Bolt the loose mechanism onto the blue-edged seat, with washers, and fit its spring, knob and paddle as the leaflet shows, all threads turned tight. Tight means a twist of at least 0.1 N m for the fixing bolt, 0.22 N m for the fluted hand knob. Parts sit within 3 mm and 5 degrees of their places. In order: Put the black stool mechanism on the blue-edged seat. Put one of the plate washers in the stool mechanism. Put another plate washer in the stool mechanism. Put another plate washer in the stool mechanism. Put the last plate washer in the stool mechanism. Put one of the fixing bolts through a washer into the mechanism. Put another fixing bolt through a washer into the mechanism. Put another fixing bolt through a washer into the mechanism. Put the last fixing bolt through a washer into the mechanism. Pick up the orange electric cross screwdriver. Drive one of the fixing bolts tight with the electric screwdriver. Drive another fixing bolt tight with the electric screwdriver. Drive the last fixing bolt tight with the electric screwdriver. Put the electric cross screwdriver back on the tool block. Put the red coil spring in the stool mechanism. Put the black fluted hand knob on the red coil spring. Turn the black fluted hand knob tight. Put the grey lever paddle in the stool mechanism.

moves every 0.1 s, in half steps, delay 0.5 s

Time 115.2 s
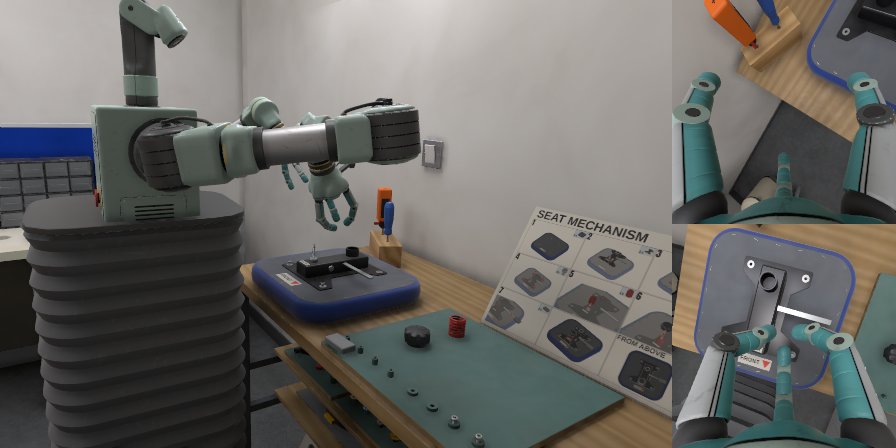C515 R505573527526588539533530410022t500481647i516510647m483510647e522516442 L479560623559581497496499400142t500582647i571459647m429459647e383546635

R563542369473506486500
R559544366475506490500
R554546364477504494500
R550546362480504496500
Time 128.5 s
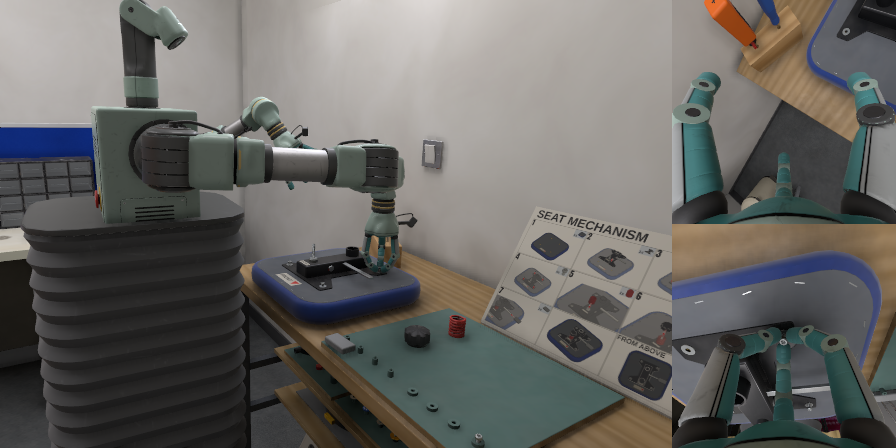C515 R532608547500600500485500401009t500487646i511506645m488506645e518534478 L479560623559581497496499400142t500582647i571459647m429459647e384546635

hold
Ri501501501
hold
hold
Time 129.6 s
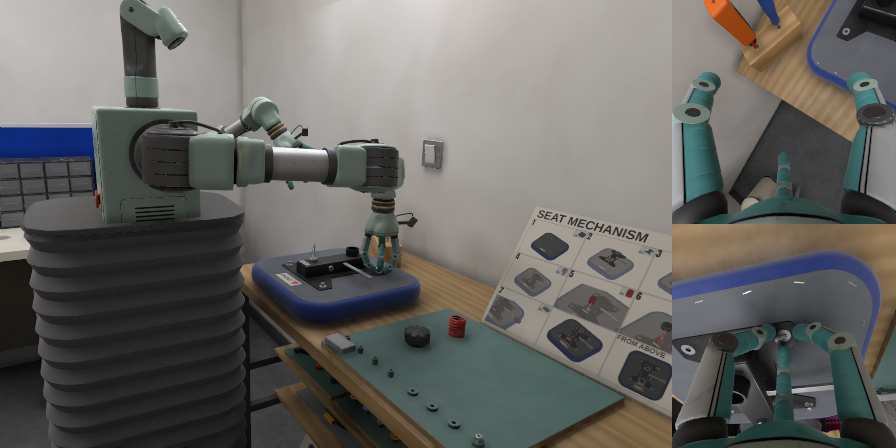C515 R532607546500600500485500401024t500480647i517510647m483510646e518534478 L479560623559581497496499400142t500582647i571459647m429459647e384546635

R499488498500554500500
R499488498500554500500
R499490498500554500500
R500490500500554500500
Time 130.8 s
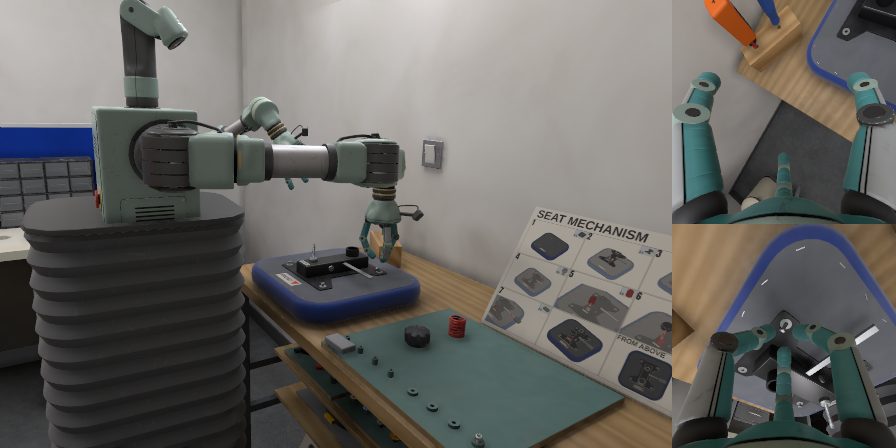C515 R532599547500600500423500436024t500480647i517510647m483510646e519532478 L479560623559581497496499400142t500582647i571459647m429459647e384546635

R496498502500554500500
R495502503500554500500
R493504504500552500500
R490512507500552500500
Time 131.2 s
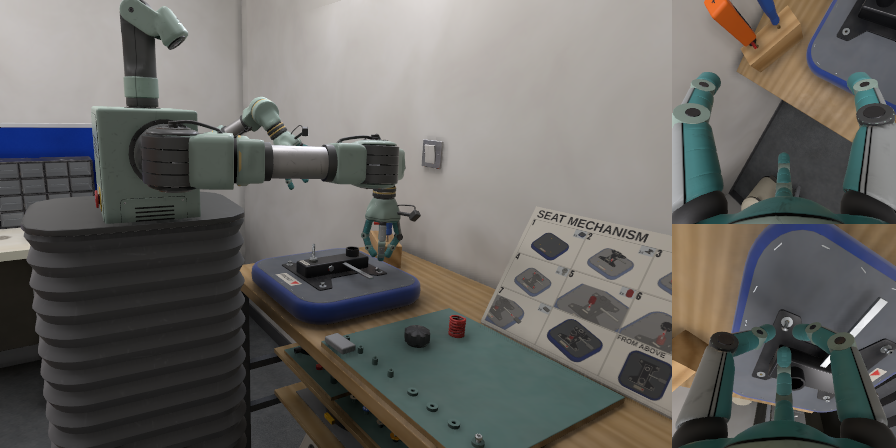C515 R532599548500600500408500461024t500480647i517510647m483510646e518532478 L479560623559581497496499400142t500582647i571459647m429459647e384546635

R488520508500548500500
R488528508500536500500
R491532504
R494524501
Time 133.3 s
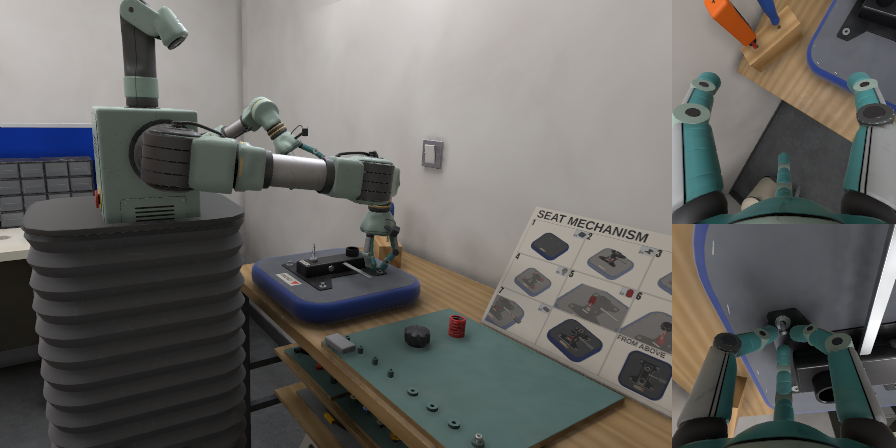C515 R530608551500600500401500514018t500483646i515509646m485508646e517541481 L479560623559581497496499400142t500582647i571459647m429459647e384546635

R496498495t500498500
Rm499500500
Rt500499500
Rt500501500
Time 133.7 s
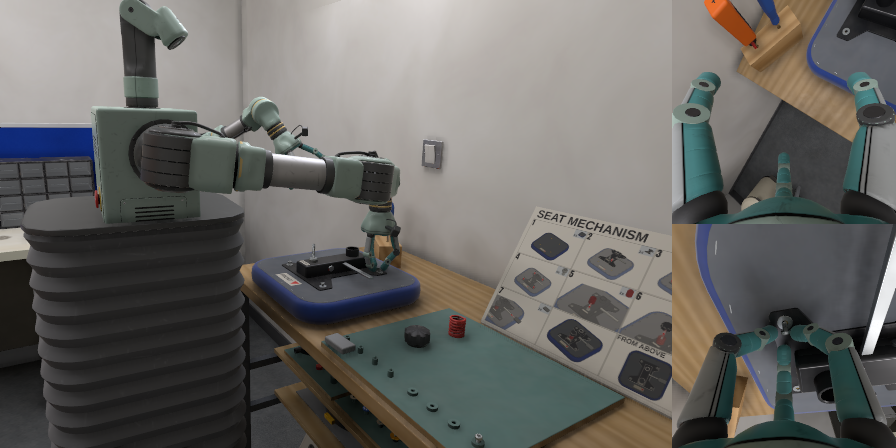C515 R530608551500600500401500514018t500483646i515509646m485509646e516541482 L479560623559581497496499400142t500582647i571459647m429459647e384546635

hold
Rt500502499i497498499m503499499
Rt500505498i493496497m508496497
Rt500506497i492495496m509495496
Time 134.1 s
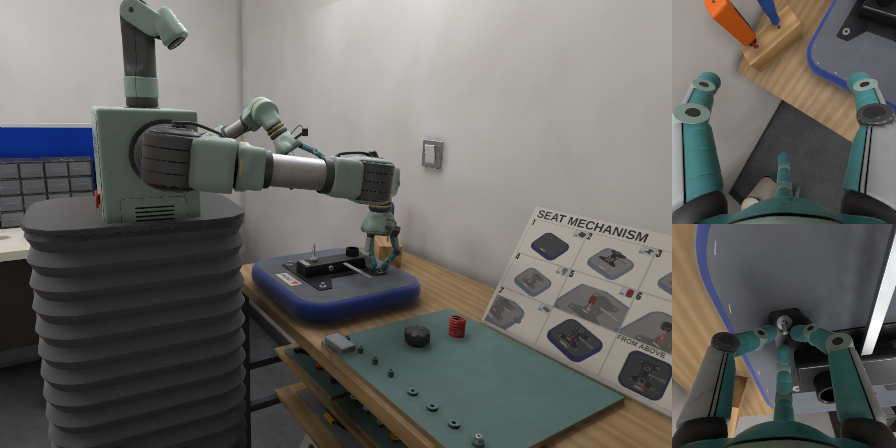C515 R530608551500600500401500514019t500482646i515509646m485508646e517541482 L479560623559581497496499400142t500582647i571459647m429459647e384546635

Rt500499501i502501501m498501501
R498498496i504502502m498501502
Rt500499500i501500500m499501501
Rt500505498i494496497m506497497
R500498496i492496497m507496497
Ri494497498
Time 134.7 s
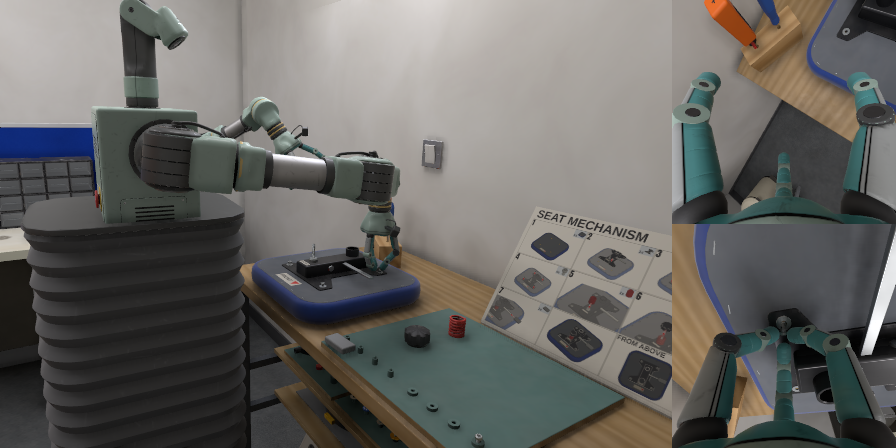C515 R530608551500600500401500514009t500486645i510506644m490506644e517541481 L479560623559581497496499400142t500582647i571459647m429459647e384546635

hold
Rt500503499i497496498
Rt500504499
Ri497495498m502499499
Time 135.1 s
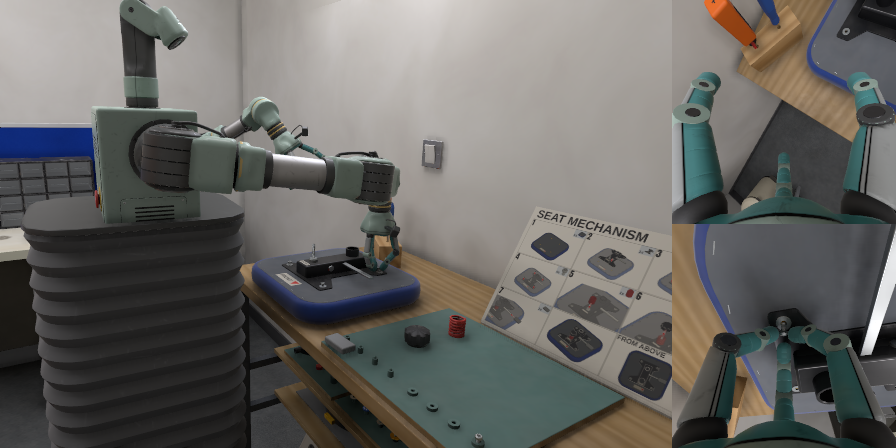C515 R530608551500600500401500514010t500485645i511507645m490506645e517541481 L479560623559581497496499400142t500582647i571459647m429459647e384546635

hold
hold
R498496496i496495498
hold
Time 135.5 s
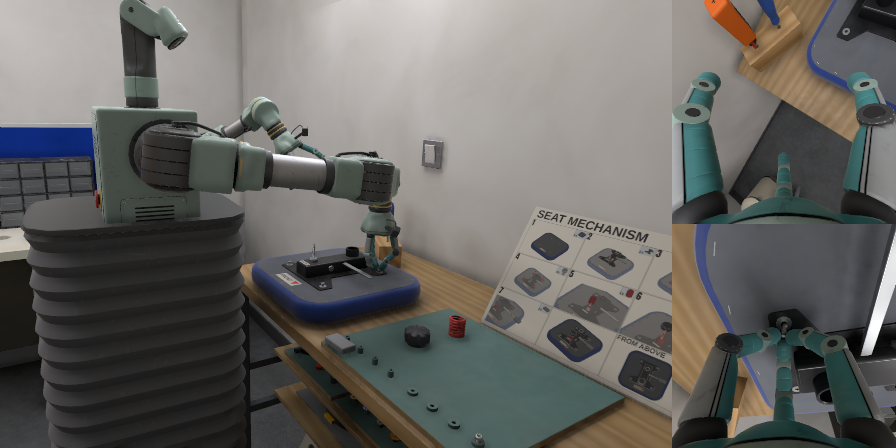C515 R530608550500600500401500514004t500487645i508506644m494503643e517541481 L479560623559581497496499400142t500582647i571459647m429459647e384546635

R498494496
R498492496i498495498m501500500
hold
hold
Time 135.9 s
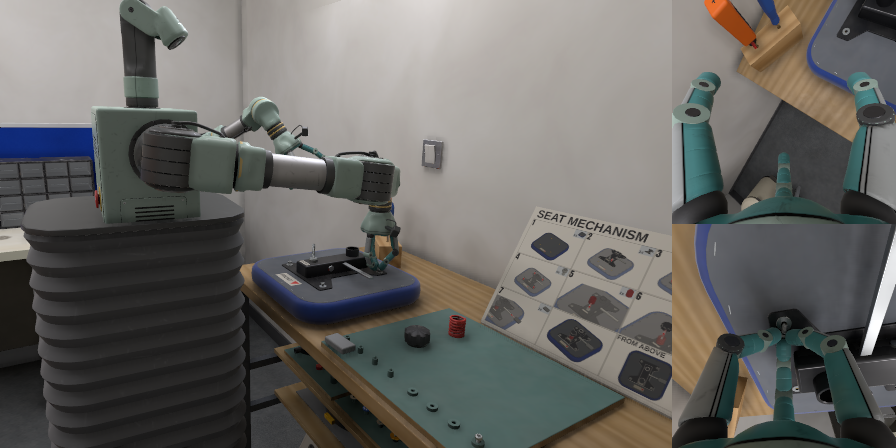C515 R530608550500600500401500514003t500488645i508506644m495503643e517541481 L479560623559581497496499400142t500582647i571459647m429459647e384546635

Ri496498498
hold
Rt500500501i498501500m499501501
Ri499500500
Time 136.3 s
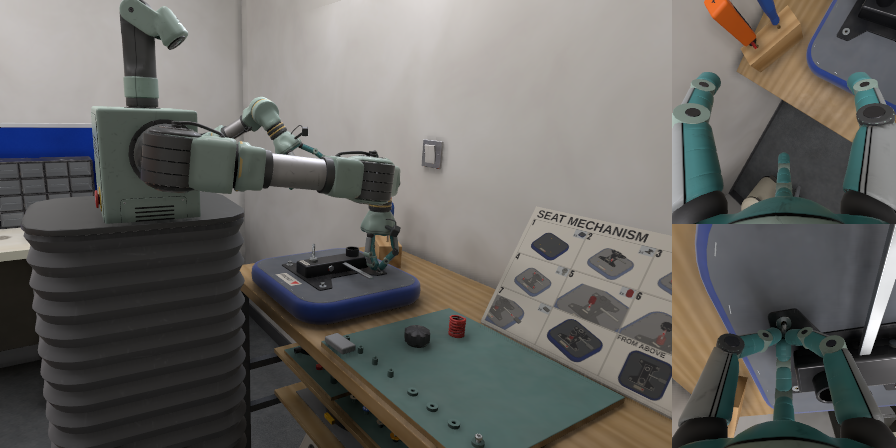C515 R530608550500600500401500514002t500488645i508505645m495502643e517540481 L479560623559581497496499400142t500582647i571459647m429459647e384546635

hold
Rt500500499i500499500
Ri501500499m500500499
Rt500498499i502501499m499501499
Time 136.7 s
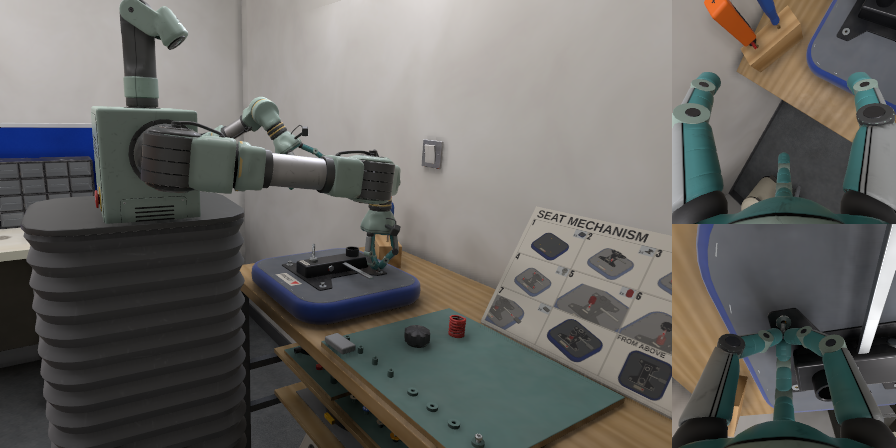C515 R530607550500600500401500514002t500489645i508504645m495503643e517540481 L479560623559581497496499400142t500582647i571459647m429459647e384546635

Rt500497500i503501500m498501500
Rm498501500
Rt500498501i503502501m495503501
Rt500498501i503502501m494504502
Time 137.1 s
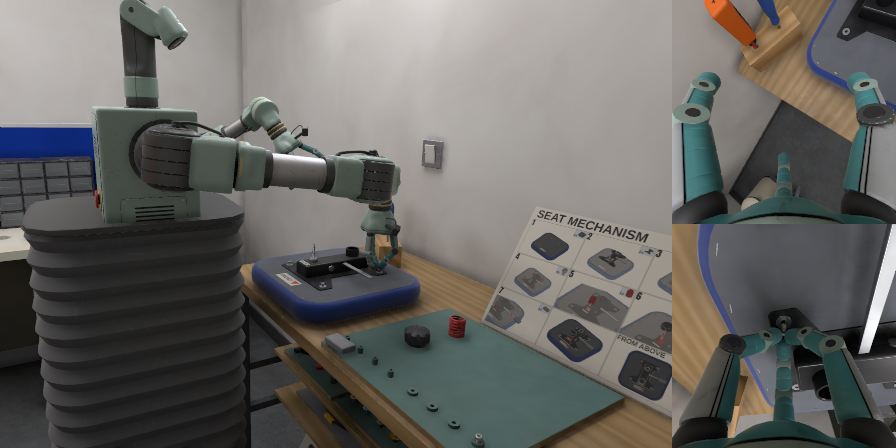C515 R530607550500600500401500514003t500489646i508505645m494503644e517540481 L479560623559581497496499400142t500582647i571459647m429459647e384546635

Rt500498501i503502501
Rt500498501i503502501m496503502
hold
Ri501501501
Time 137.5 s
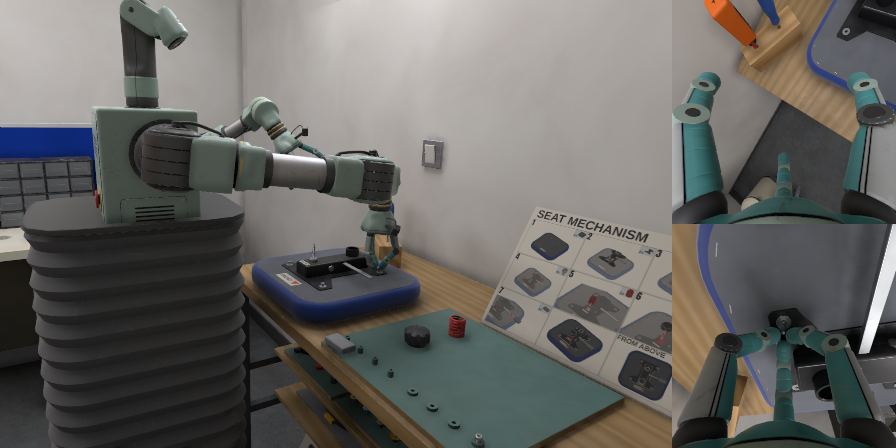C515 R530607550500600500401500514007t500486645i511506645m492504644e517540481 L479560623559581497496499400142t500582647i571459647m429459647e384546635

hold
Rt500499500
R498500496
R499504498
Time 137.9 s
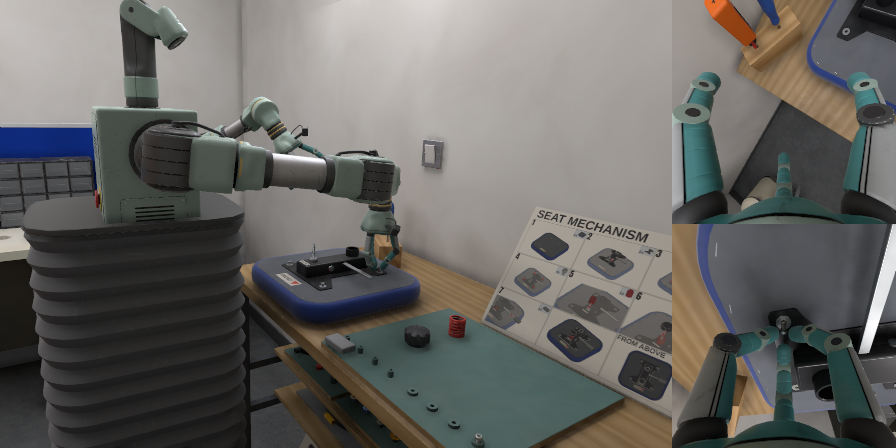C515 R530607550500600500401500514016t500484646i514508646m486508646e517540481 L479560623559581497496499400142t500582647i571459647m429459647e384546635

Rt500504499i495497498m504498499
Rt500501500i499499500m501500500
Rt500504498i494496497m505497497
Rt500499501i501501501m499500501
hold
Rt500498501i502501501
Rt500503499i496498498m504498498
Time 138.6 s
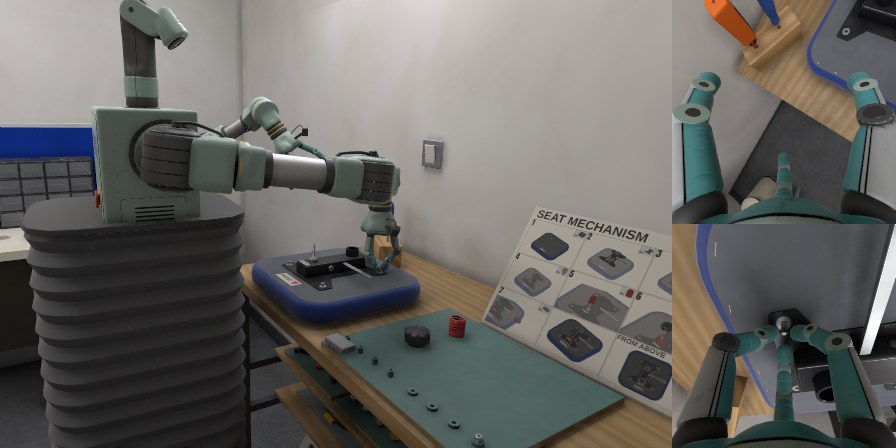C515 R530608551500600500401500514017t500483646i514508646m486508646e517541481 L479560623559581497496499400142t500582647i571459647m429459647e384546635

R498498496t500499500i501500500m499501500
Rt500502501i499499501m501499501
Rt500499501i501500501m499500501
hold
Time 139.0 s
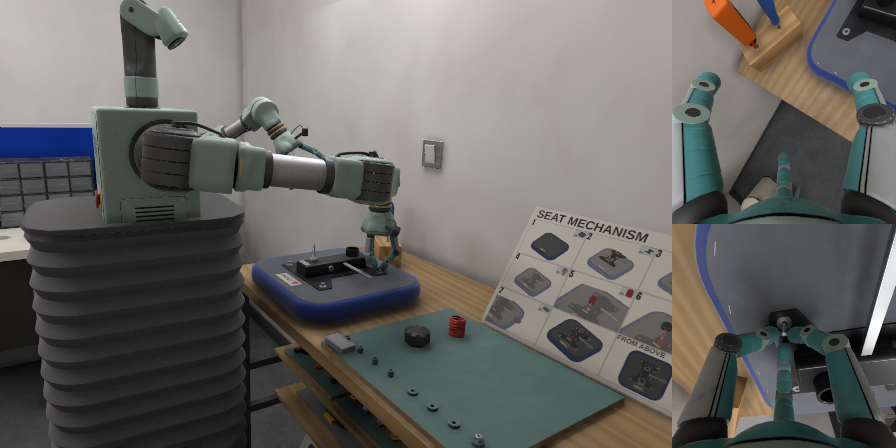C515 R530608551500600500401500514013t500485646i512507646m488507646e517541481 L479560623559581497496499400142t500582647i571459647m429459647e384546635

Rt500501499i498499499m502499499
hold
hold
R498496496
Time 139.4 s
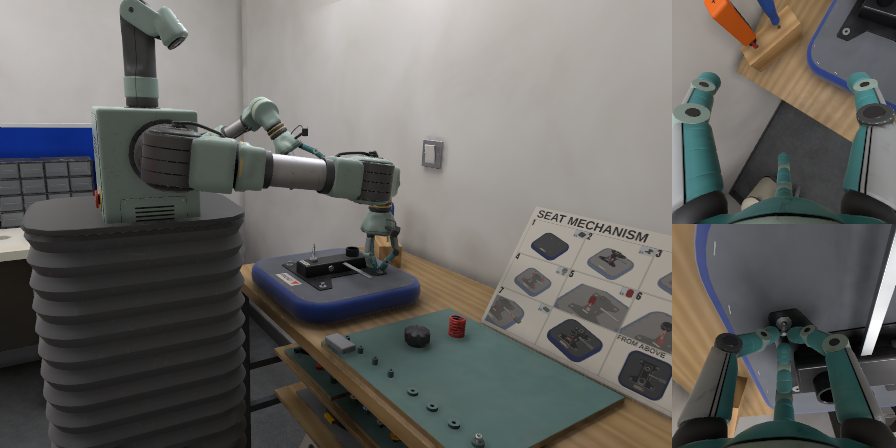C515 R530608551500600500401500514013t500485646i512507646m488507646e517541481 L479560623559581497496499400142t500582647i571459647m429459647e384546635

R498494496
R499492494
R501492493
R501494493
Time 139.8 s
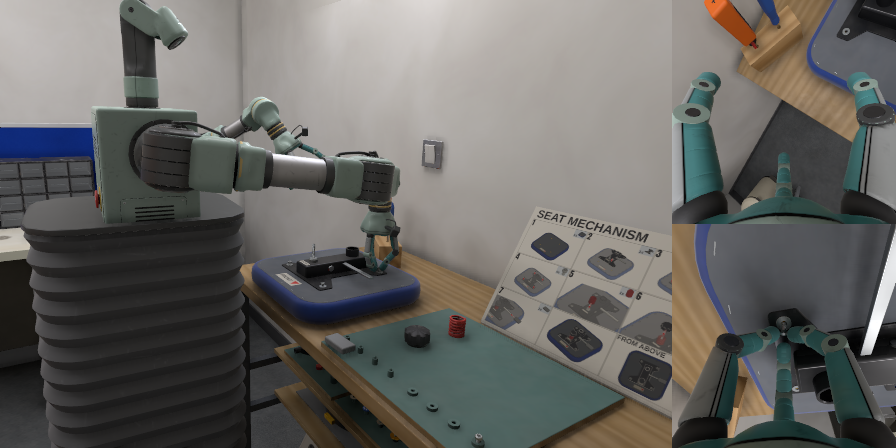C515 R530608551500600500401500514011t500486646i511507646m489506646e517541481 L479560623559581497496499400142t500582647i571459647m429459647e384546635

hold
hold
hold
R498498496
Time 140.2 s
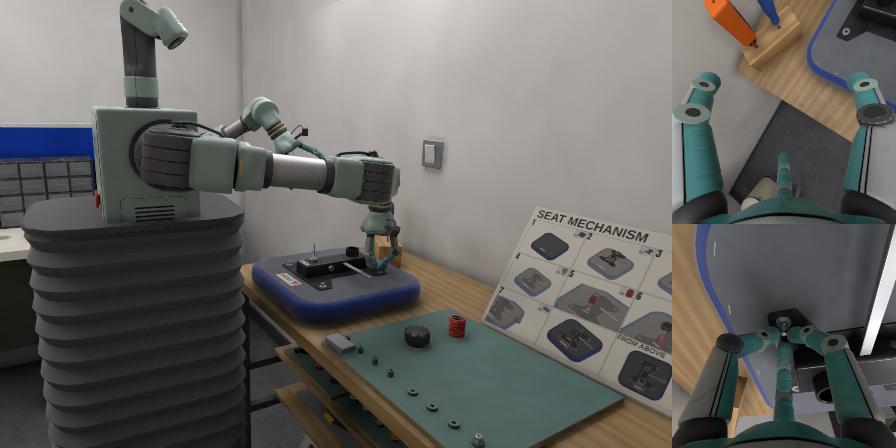C515 R530608550500600500401500514010t500486646i511507646m489506646e517540481 L479560623559581497496499400142t500582647i571459647m429459647e384546635

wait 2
Ri500499500
hold
R498498496t500499500i501500500m499500500
Rt500498500i501501500m498501500
hold
Rm499501500
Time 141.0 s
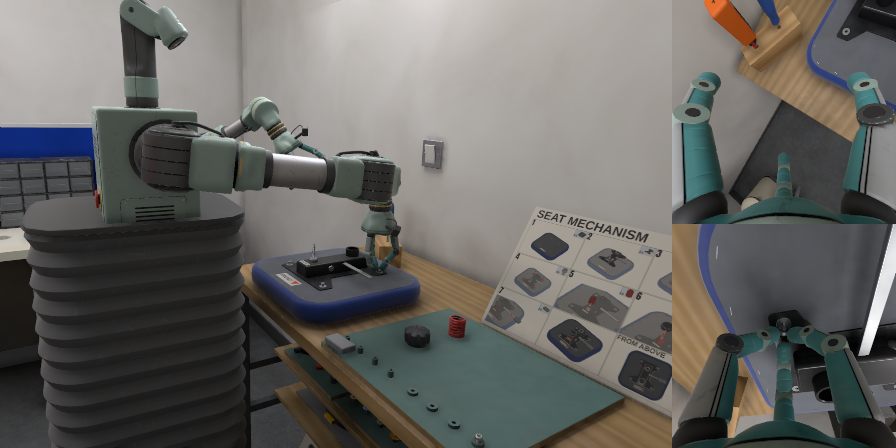C515 R530607550500600500401500514010t500486646i511507646m489506646e517540481 L479560623559581497496499400142t500582647i571459647m429459647e384546635

Ri502501500m498501500
hold
hold
R498500496m499501501
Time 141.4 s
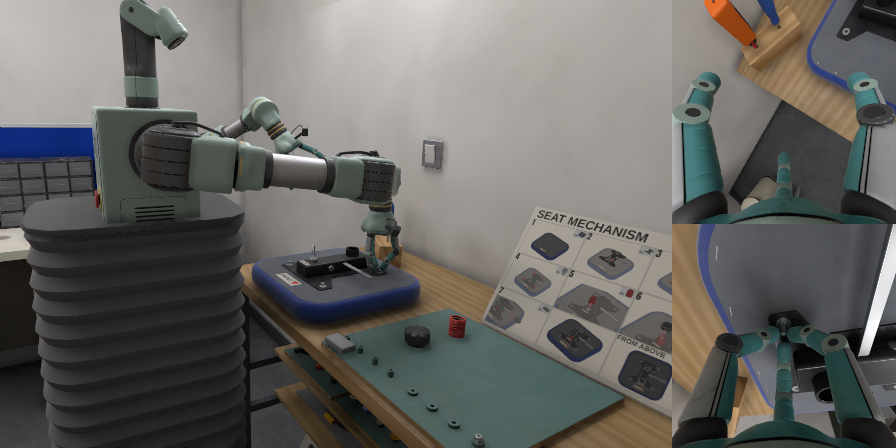C515 R530607550500600500401500514012t500485646i512507646m489506646e517540481 L479560623559581497496499400142t500582647i571459647m429459647e384546635

hold
hold
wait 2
R499500498
Rt500503501i497498501m503498500
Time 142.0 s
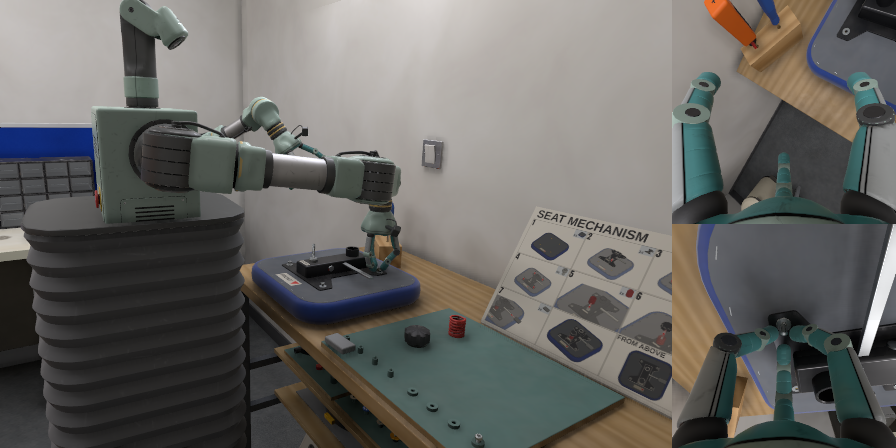C515 R530608550500600500401500514016t500484646i514508646m486508646e517540481 L479560623559581497496499400142t500582647i571459647m429459647e384546635

Rt500500501i499499500m502499499
Rt500501500
Rt500501499i498499499m502499499
Rm502499500
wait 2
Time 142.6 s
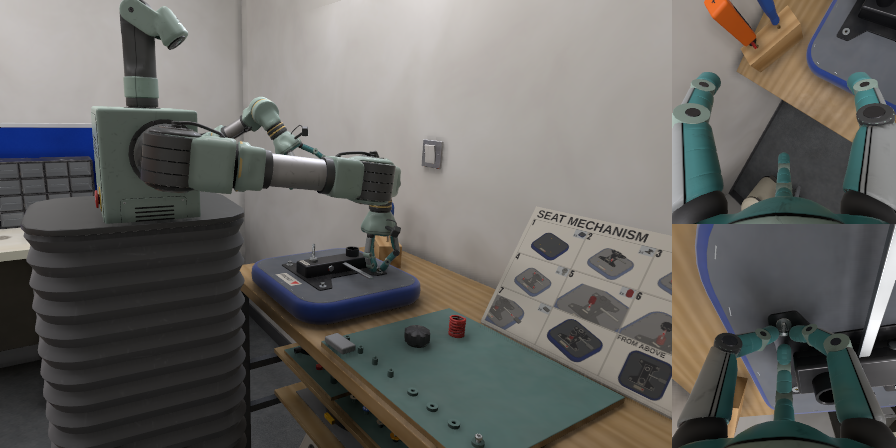C515 R530608550500600500401500514014t500485647i513508647m487508647e517541481 L479560623559581497496499400142t500582647i571459647m429459647e384546635

R498498496503500501500
R499494494515500504500
R501488493529500510500
R502484490540500514500e515542421
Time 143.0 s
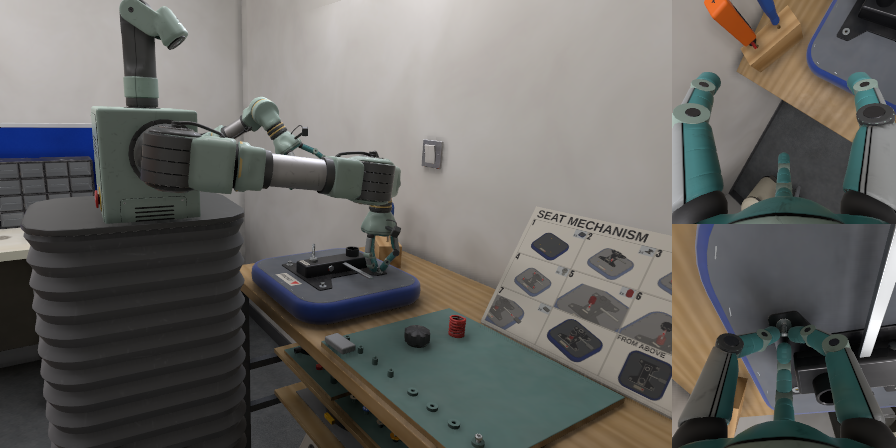C515 R530608550500600500401500514011t500486646i512507646m489507646e517541481 L479560623559581497496499400142t500582647i571459647m429459647e384546635

R503482487545500518500e510552412
R502484486547500519500
R502486486547500519500
R503490487547500519500
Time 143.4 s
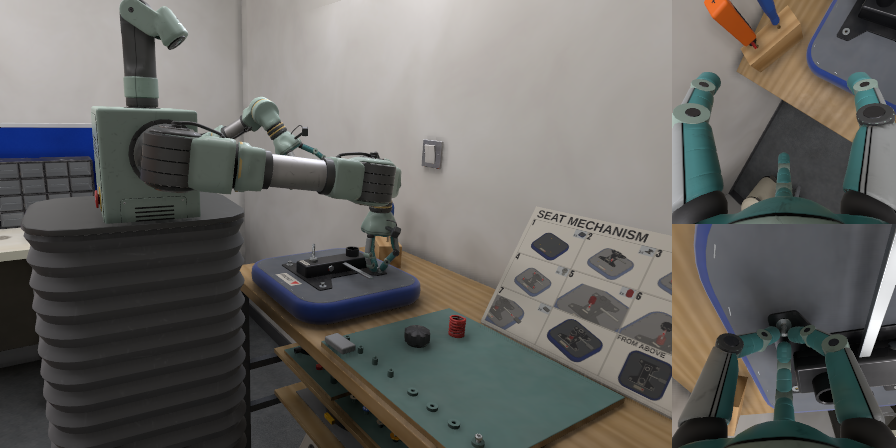C515 R530608550499600503401499514011t500486646i512507646m490506646e517541480 L479560623559581497496499400142t500582647i571459647m429459647e384546635

R505492487549500518500
R505494487549500518500
R504496485549500518500i500498500
R504496485547500519500
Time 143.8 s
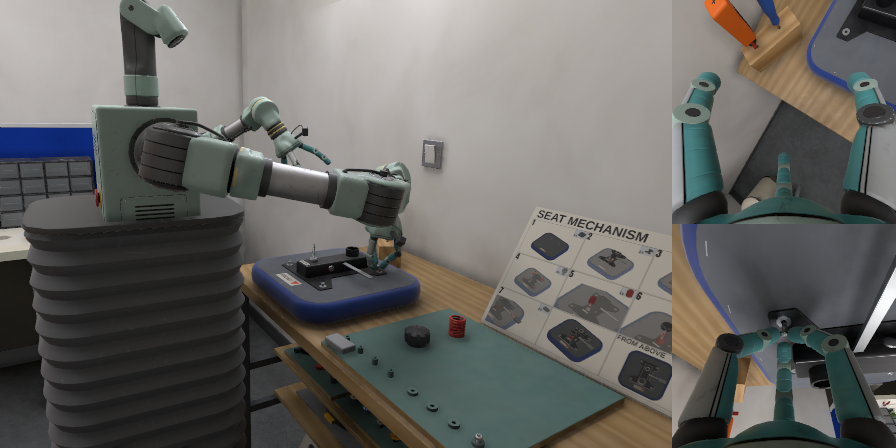C515 R530606549490596525402486512011t500486646i512507646m490506646e519548467 L479560623559581497496499400142t500582647i571459647m429459647e384546635

R504498485547500519500
R504500485547502519500i499499499
R505504487546502517500
R504502489535502512500
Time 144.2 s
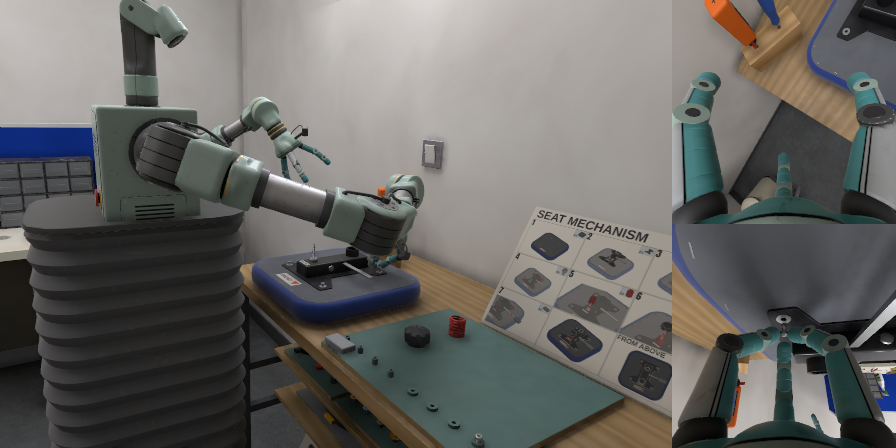C515 R531605549481585548404474507011t500486646i512507646m490506646e519557455 L479560623559581497496499400142t500582647i571459647m429459647e383546635

R501500493
hold
hold
hold
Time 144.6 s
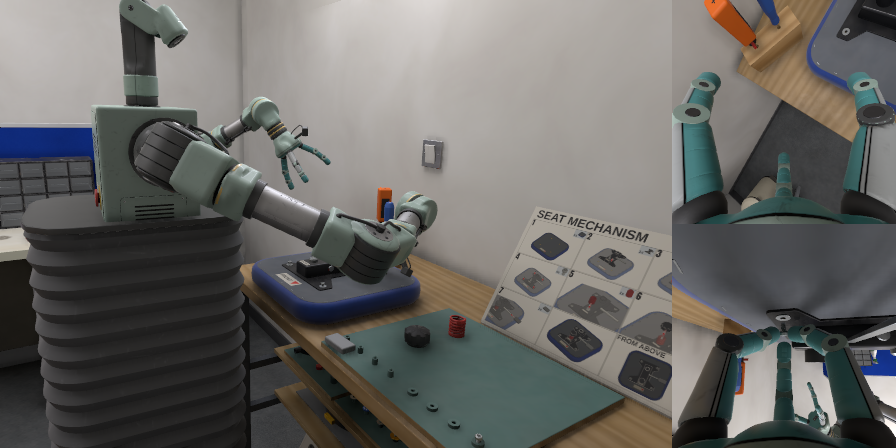C515 R531604547473569567407464500011t500486646i512507646m490506646e515566446 L479560623559581497496499400142t500582647i571459647m429459647e383546635

hold
hold
R498500496
R496504497i499500500
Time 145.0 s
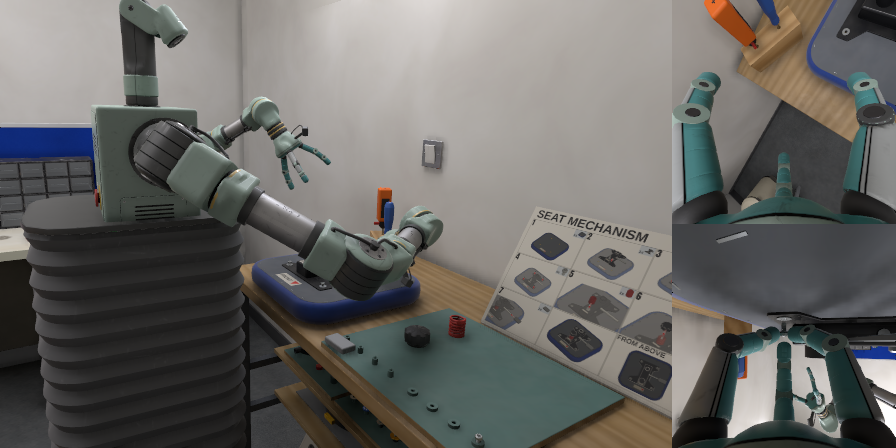C515 R532604547471559575408460496011t500486646i512507646m490506646e512572442 L479560623559581497496499400142t500582647i571459647m429459647e384546635

R497504499
R497504499
R498502501
R496500502i499499499
R496500502
hold
R497500499i500499500
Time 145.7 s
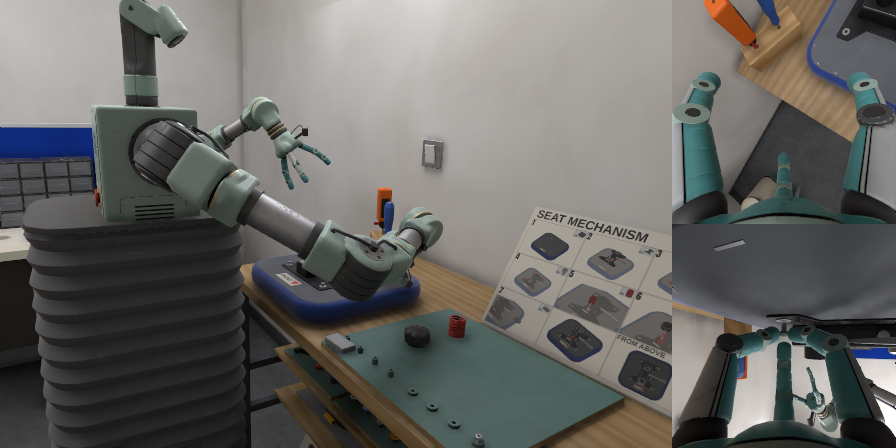C515 R531605547471559575408460496011t500486646i512507646m490506646e511573442 L479560623559581497496499400142t500582647i571459647m429459647e384546635

R497500499
hold
R499500498
hold
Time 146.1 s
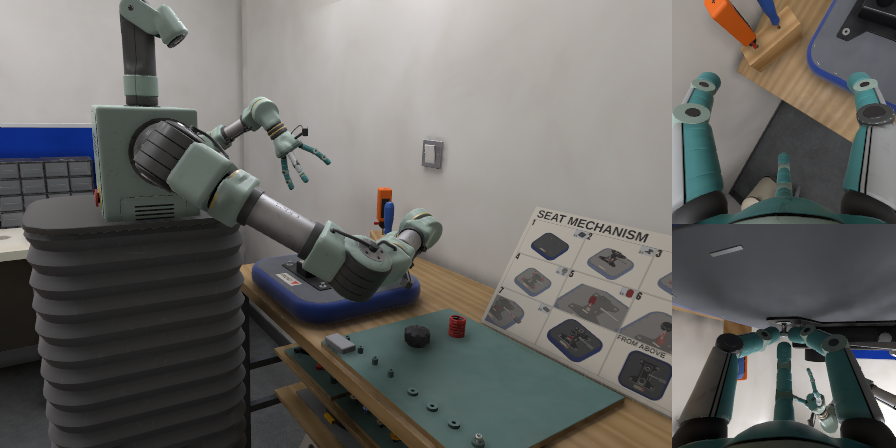C515 R531606547471559575408460496011t500486646i512507646m490506646e511573442 L479560623559581497496499400142t500582647i571459647m429459647e384546635

hold
hold
R498496496
R499496494
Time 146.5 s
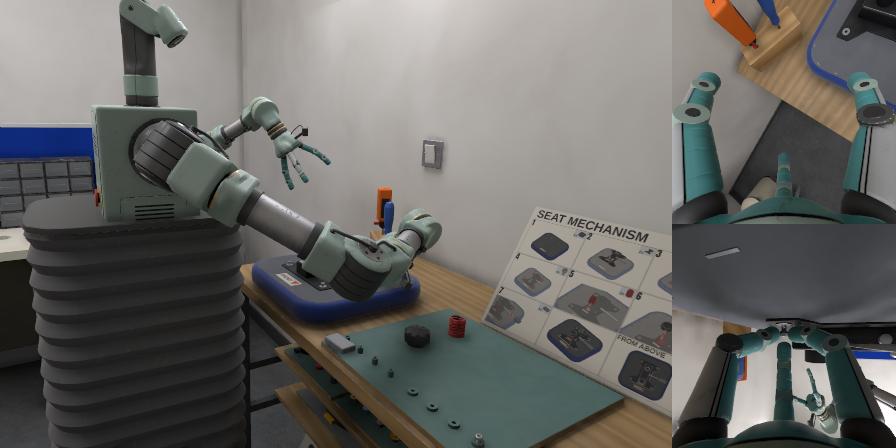C515 R531606547471559575408460496011t500486646i512507646m490506646e511573443 L479560623559581497496499400142t500582647i571459647m429459647e384546635

R500496491
R501496488
hold
R502498490
hold
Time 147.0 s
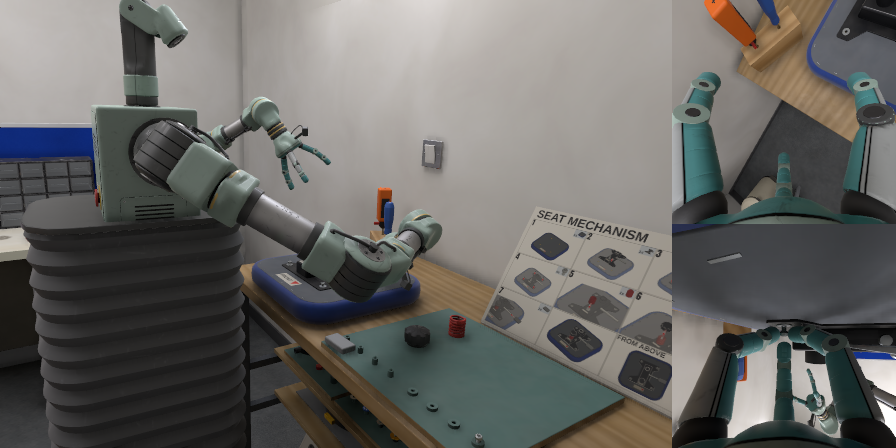C515 R531606547471559575408460496011t500486646i512507646m490506646e511573443 L479560623559581497496499400142t500582647i571459647m429459647e384546635

hold
hold
R497498499i499499500
R497500499
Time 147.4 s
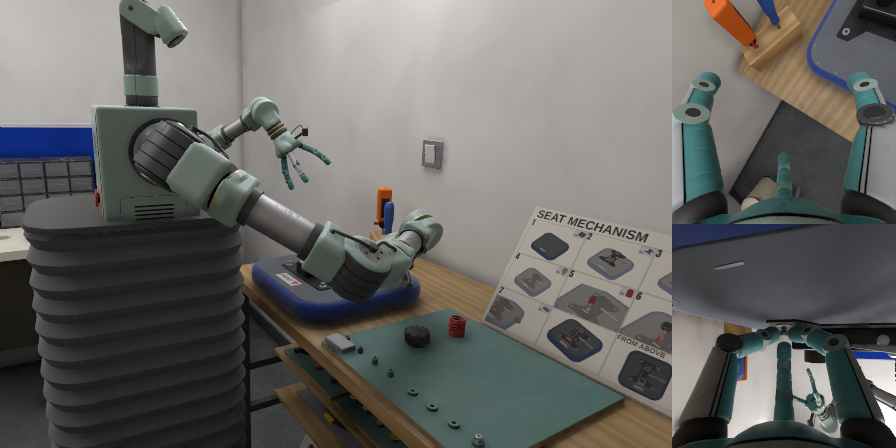C515 R532606546471559575408460496011t500486646i512507646m490506646e511573442 L479560623559581497496499400142t500582647i571459647m429459647e384546635

hold
hold
hold
hold
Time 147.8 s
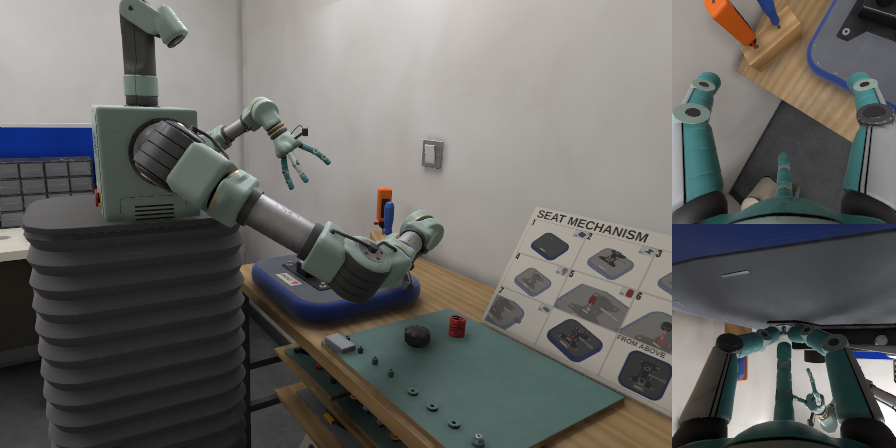C515 R532606546471559575408460496011t500486646i512507646m490506646e511573441 L479560623559581497496499400142t500582647i571459647m429459647e384546635

hold
hold
hold
R497498499
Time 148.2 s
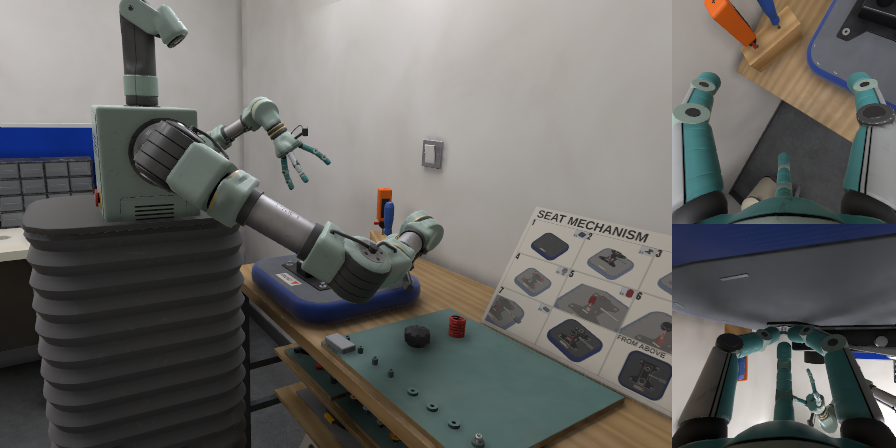C515 R532607546471559575408460496010t500486646i512507647m490506646e511573441 L479560623559581497496499400142t500582647i571459647m429459647e384546635

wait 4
Rt500498500i501501500m499501500
R497496499t500497500i503502500m497502500
hold
Rm497502500
hold
hold
Rm499500500
Rm499500501
hold
hold
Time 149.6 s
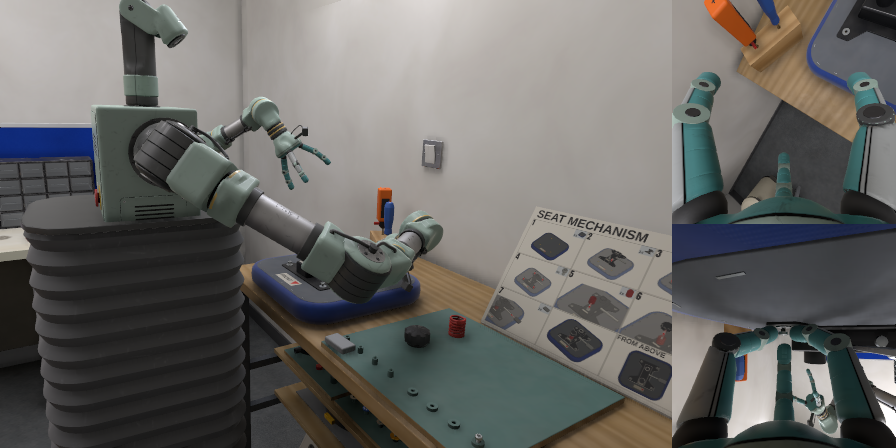C515 R532607546471559575408460496017t500483646i514508647m487508646e511574442 L479560623559581497496499400142t500582647i571459647m429459647e384546635

R500480491499500498500t500498501i502501500m498501500
R502460486496502495500
R504444476488506486500
R504438467481510474500
R504440454474512466500
R506442439472514460500
R509448422469516460500
R510452408468516458500
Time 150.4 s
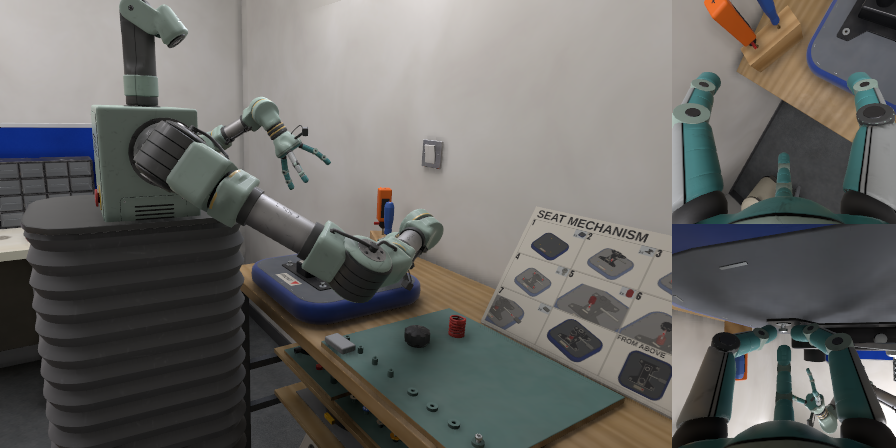C515 R532605545471560575408461496020t500482647i516509647m484509647e512572441 L479560623559581497496499400142t500582647i571459647m429459647e384546635

R511460390468516458500
R511464377469516460500
R513472364469514460500
R515476354470514461500
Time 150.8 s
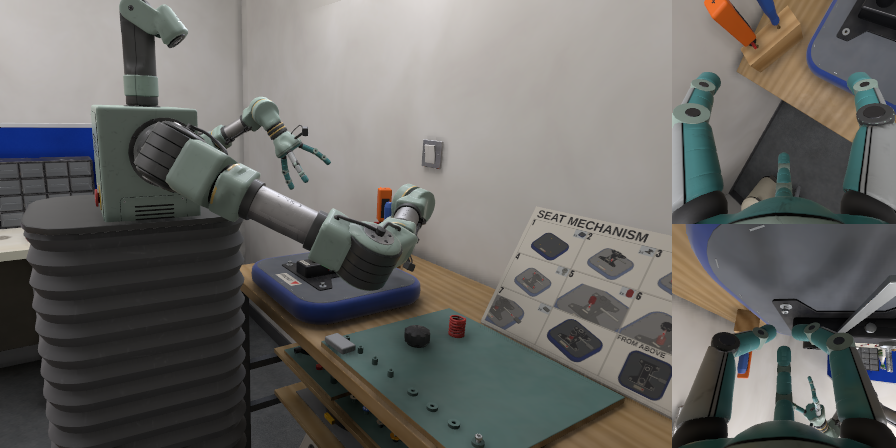C515 R533597539485571569403475505022t500481647i516509647m484510647e515564434 L479560623559581497496499400142t500582647i571459647m429459647e384546635

R514482348471512463500
R515488345473512467500
R515492344473512469500
R515496344474510470500
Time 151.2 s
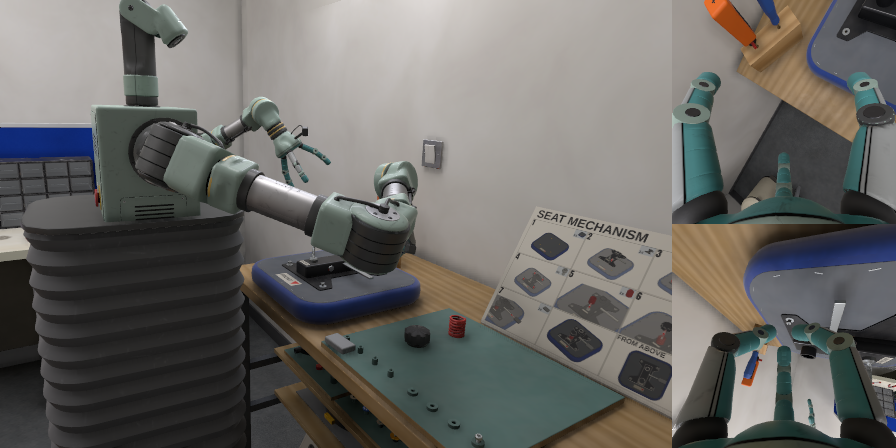C515 R536591524508582556401499516022t500481647i517509647m484510647e516553423 L479560623559581497496499400142t500582647i571459647m429459647e384546635

R515500344473510473500
R515504344472508476500
R515506345471508481500
R515510345470506484500
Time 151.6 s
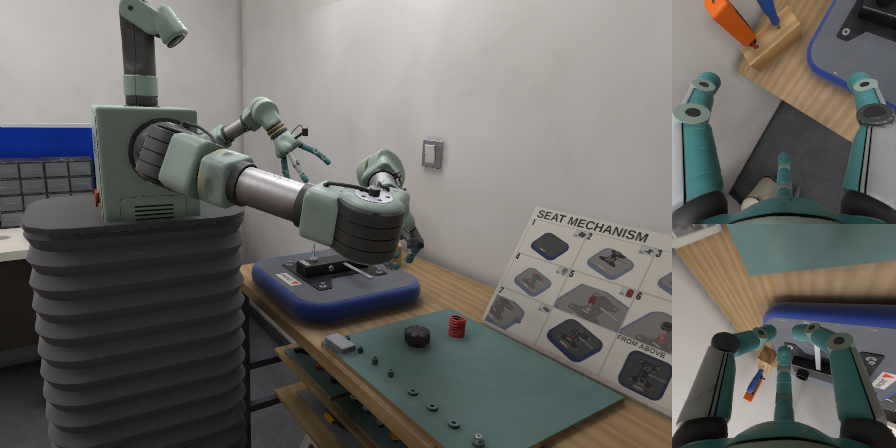C515 R539588501529586542405521521022t500481647i517509647m484510647e511545407 L479560623559581497496499400142t500582647i571459647m429459647e384546635

R516514347467504492500
R519520348463502502500
R524526350462502514500
R531530354463502525500
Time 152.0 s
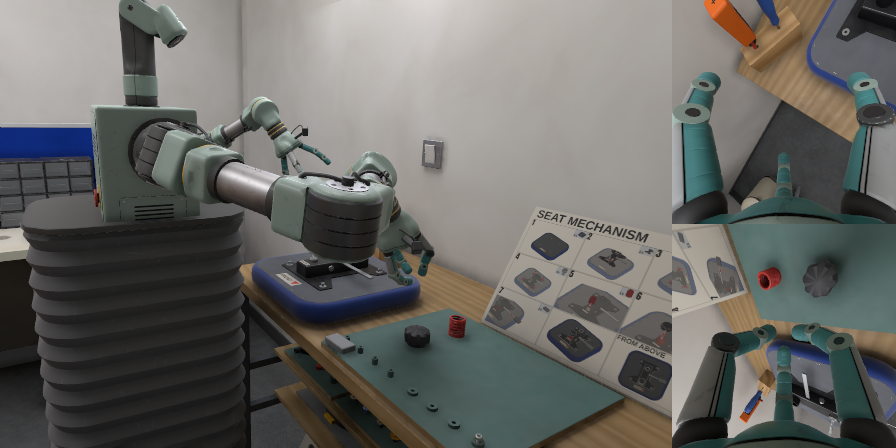C515 R542588477543586528410538522022t500481647i517509647m484510647e501540392 L479559623559581497496499400142t500582647i571459647m429459647e384546635

R535534354470504530500
R537534353480504532500
R531536351489504532500
R526538349495504531500
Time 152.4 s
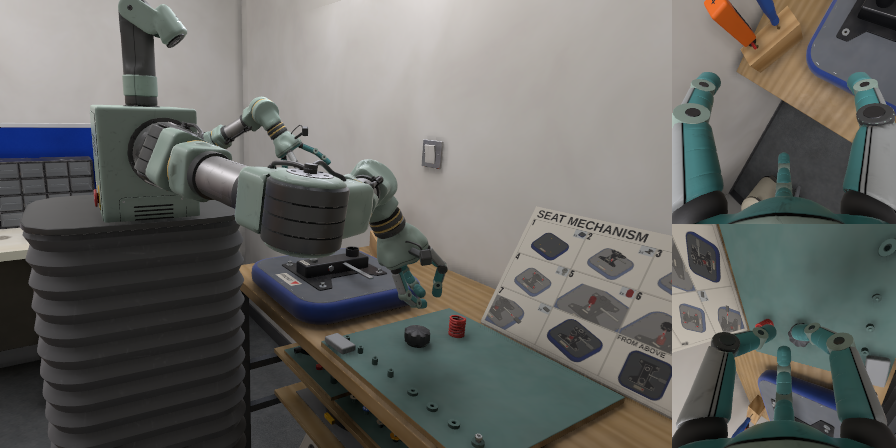C515 R545590453549586513413547517022t500481647i517509647m484510647e491535380 L479559623559581497496499400142t500582647i571459647m429459647e384546635

R523542353501504533500
R520544359503504534500
R518544382508504539500
R513540409511504541500
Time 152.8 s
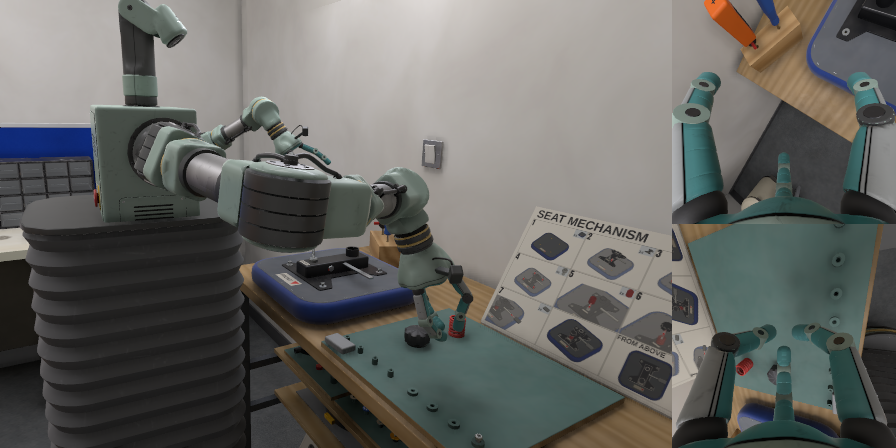C515 R550596431537593497408537511022t500481647i517509647m483510647e486533376 L479560623559581497496499400142t500582647i571459647m429459647e384546635

R508528445509504531500
R502514472505502520500
hold
hold
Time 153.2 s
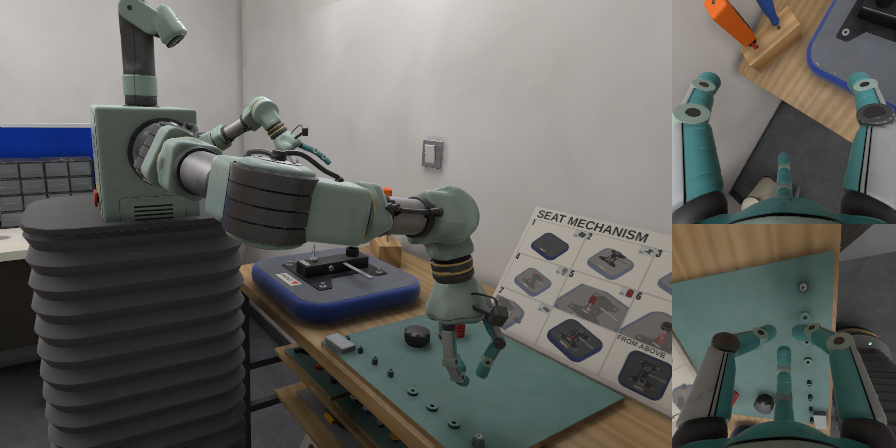C515 R554603408519598495403520512022t500481647i517509647m483510647e483532374 L479559623559581497496499400142t500582647i571459647m429459647e384546635

hold
hold
hold
R500498500
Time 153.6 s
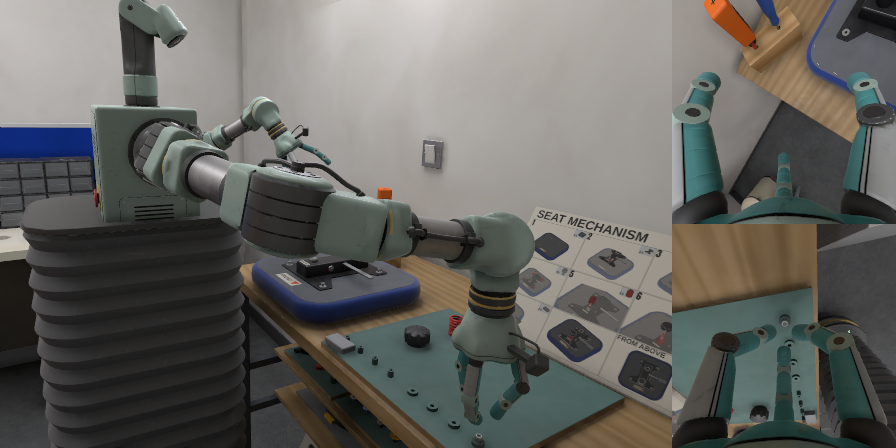C515 R555608396501600500401501515022t500481647i517509647m483510647e488535378 L479560623559581497496499400142t500582647i571459647m429459647e384546635

R500508500
R498526501
R496540502
R496544502
